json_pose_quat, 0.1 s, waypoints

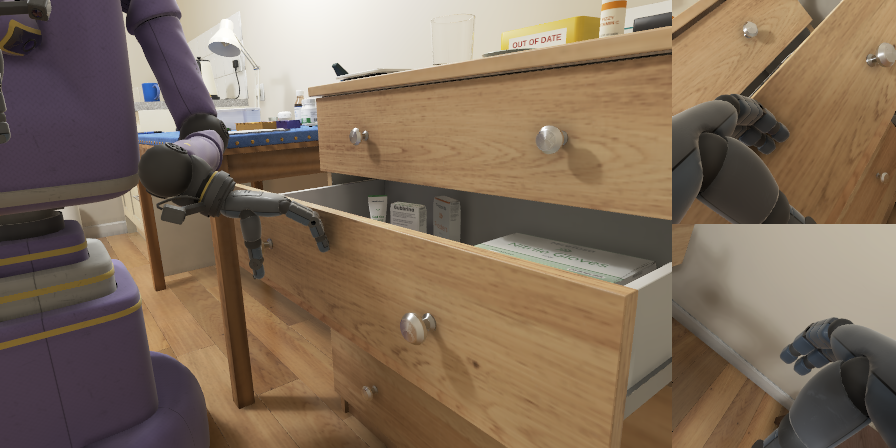R 551 20 286, 0 0 -100, 100 0 0, 83, tips 17 -11 104, 26 92 107, 7 92 107. L 537 318 94, 19 33 -92, -47 -80 -38, 83, tips 17 11 104, 26 -88 107, 7 -88 107. Camera 1064 61 279, -82 52 -24, 55 84 -6
{"right": {"position": [0.551, 0.020, 0.286], "rotation": [0.000, -0.707, -0.707, 0.001], "gripper": 0.083, "thumb": [0.017, -0.011, 0.104], "index": [0.026, 0.092, 0.107], "middle": [0.007, 0.092, 0.107]}, "left": {"position": [0.537, 0.318, 0.094], "rotation": [0.189, -0.946, 0.258, -0.049], "gripper": 0.083, "thumb": [0.017, 0.011, 0.104], "index": [0.026, -0.088, 0.107], "middle": [0.007, -0.088, 0.107]}}

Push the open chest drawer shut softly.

{"right": {"position": [0.551, 0.021, 0.285]}, "left": {"position": [0.534, 0.428, 0.094], "rotation": [0.188, -0.949, 0.250, -0.044], "index": [0.026, -0.092, 0.107], "middle": [0.007, -0.102, 0.103]}}
